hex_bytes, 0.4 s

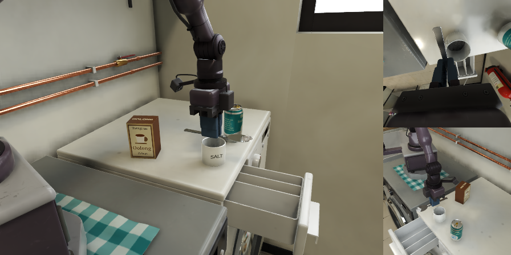R 39 240 532, 3 100 -1, 50 0 86, 7. Camera 338, -1 40 92, 100 3 0

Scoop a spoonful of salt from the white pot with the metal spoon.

659691A077F684E55CFFE
